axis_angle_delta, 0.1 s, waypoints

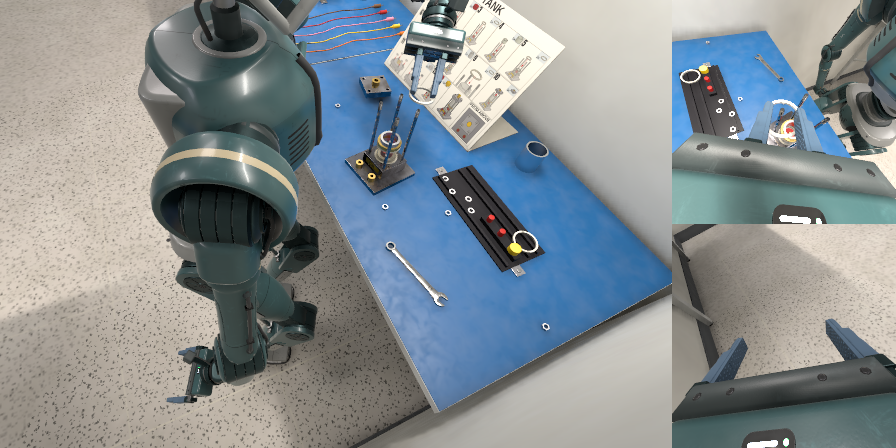R -183 -311 478, -82 -1 -57, -1 100 0, 110. L 371 143 1122, -14 -81 -57, -98 18 -1, 30. Base. Camera 165 -491 1568, 6 55 -84, 100 2 9

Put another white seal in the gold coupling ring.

right position: 0.0 0.0 0.0; rotation: 0.08 1.00 -0.04 0.2
left position: -1.6 -0.6 0.1; gripper: 3.2
base: 0.0 0.0 0.0
